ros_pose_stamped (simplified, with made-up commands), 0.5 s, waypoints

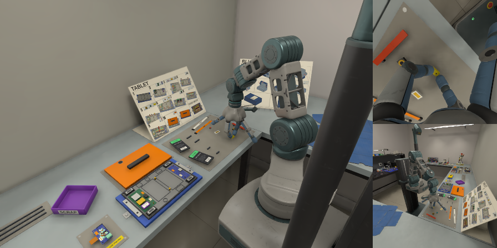R 454 -233 846, 0 0 -100, -10 99 0, 13, tips 0 -16 157, 124 0 138, 0 16 158, -124 0 138. Base. Camera -138 514 1473, 68 -52 -52, -63 -78 -4
pose: {position: {x: 0.4540, y: -0.2326, z: 0.8456}, orientation: {x: 0.052, y: -0.999, z: -0.002, w: 0.001}}
gripper: {position: 0.0125}
thumb: {thumb_x: 0.0000, thumb_y: -0.0157, thumb_z: 0.1571}
index: {index_x: 0.1236, index_y: 0.0000, index_z: 0.1384}
middle: {middle_x: 0.0000, middle_y: 0.0158, middle_z: 0.1576}
ring: {ring_x: -0.1243, ring_y: 0.0000, ring_z: 0.1379}
base: {forward: 0.0000, left: 0.0000, turn_left: 0.000}

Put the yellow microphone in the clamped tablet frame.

pose: {position: {x: 0.4541, y: -0.2324, z: 0.8439}, orientation: {x: 0.051, y: -0.999, z: -0.002, w: 0.000}}
gripper: {position: 0.0037}
thumb: {thumb_x: 0.0000, thumb_y: -0.0117, thumb_z: 0.1571}
middle: {middle_x: 0.0000, middle_y: 0.0108, middle_z: 0.1576}
ring: {ring_x: -0.1246, ring_y: 0.0000, ring_z: 0.1376}
